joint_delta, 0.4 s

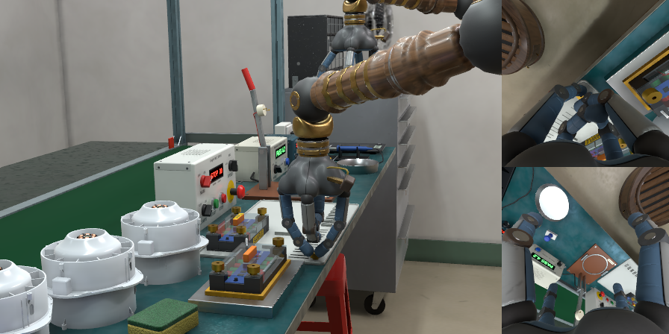R joints 64 89 -84 112 91 -96 -42, 621 -348 276, 0 0 -100, 0 100 0, 195, tips 0 -110 179, 109 0 179, 0 109 179, -109 0 179. L joints 73 80 -110 113 73 -76 -45, 565 404 31, 0 0 -100, -3 100 0, 0, tips 0 -16 154, 10 0 179, 0 24 113, -10 0 179. Torso joints 291. Base. Camera 272 1627 426, 32 -93 -18, -95 -32 -3

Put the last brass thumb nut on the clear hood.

Rt500500500m500500500r500500500 L482495500509493495528500t500497497i499499499m500502501r501500499 B500500500
